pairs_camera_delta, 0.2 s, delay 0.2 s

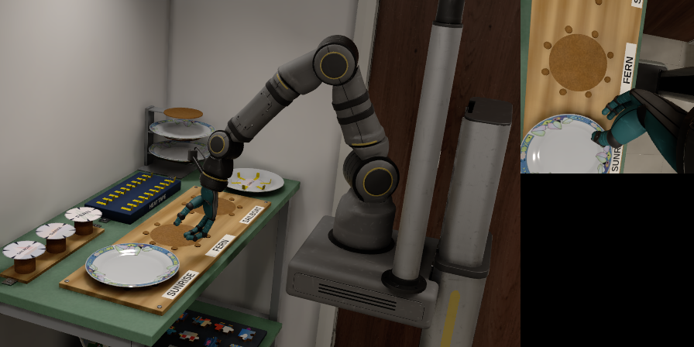R -175 125 1549, -75 64 -18, 45 69 57, 32, tips 12 18 105, 18 62 105, 4 63 105. Base. Camera 731, 8 -94 -34

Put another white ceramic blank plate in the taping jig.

position x=+23 y=-64 z=+114 rotation rx=-1.2 ry=+11.4 rz=+11.8 grip=-1 thumb thumb_x=+0 thumb_y=+0 thumb_z=+0 index index_x=+0 index_y=-1 index_z=+0 middle middle_x=+0 middle_y=-2 middle_z=+0 | base forward=+0 left=+0 turn_left=+0.0
